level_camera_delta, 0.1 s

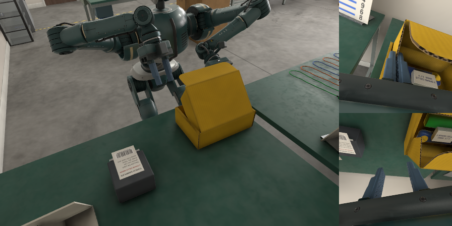R -36 399 661, 27 84 -47, 70 17 69, 44. L 229 497 783, 47 29 -83, -86 -7 -51, 2. Base. Camera 1441, -3 64 77, 100 5 0

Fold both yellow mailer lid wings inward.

R508483505496458522503 L503501499501498500498 B500500500
